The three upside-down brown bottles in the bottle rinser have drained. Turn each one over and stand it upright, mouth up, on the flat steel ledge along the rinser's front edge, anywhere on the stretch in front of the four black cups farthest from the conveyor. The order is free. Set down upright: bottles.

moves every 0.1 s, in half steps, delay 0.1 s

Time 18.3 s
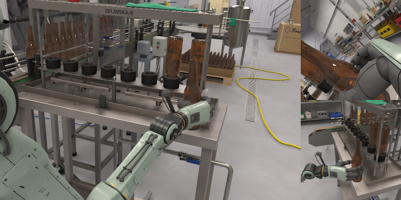C521 R545593497500506600600494501059t519516649i526594650m505595650r484594646e466627377

hold
R500496500500500500500
hold
R499498498
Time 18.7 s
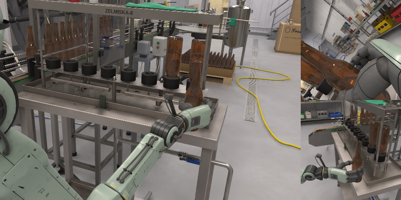C521 R546594497500502600600499500059t519516649i526594650m505595650r484594645e466628376

R499500498
R497502500
R496506501
R496508501
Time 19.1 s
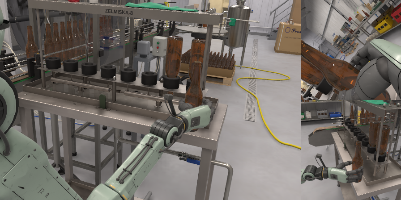C521 R546594497500503600600499500059t519516649i526594650m505595650r484594645e466628376

R497508500
R500508500
R500510500
R500510500
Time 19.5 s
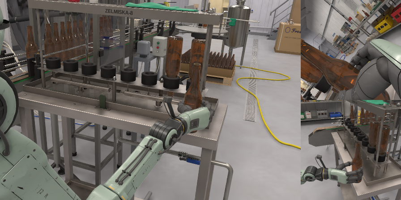C521 R545596497500502600600499500059t520516649i526595650m505595650r484594645e465628376

R500498500500500500500
hold
hold
hold
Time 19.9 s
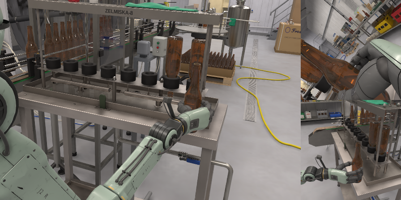C521 R545596497500502600600498500059t520516649i526595650m505595650r484594645e465628376

hold
hold
R500500500t500519498r500497500
R500502500t500509499i500495499m500497499r500499500
